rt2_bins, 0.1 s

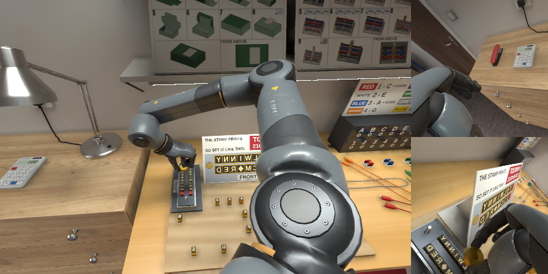R 457 -382 1001, 0 0 -100, -49 -87 0, 12, tips 17 26 123, 25 64 125, 6 44 64, -14 43 57. L 567 207 1304, 0 0 -100, -100 0 0, 96, tips 17 13 122, 29 -106 123, 6 -107 125, -18 -107 121. Base. Head -51 38. Camera 103 -69 1493, 50 -61 -61, -78 -63 0

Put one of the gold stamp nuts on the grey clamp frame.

0 128 128 128 128 128 128 255 128 128 128 128 128 128 128 128 128 128 128 128 128 128 128 128 128 128 0 128 128 128 128 128 128 128 128 128 128 128 128 128 128 128 128 128
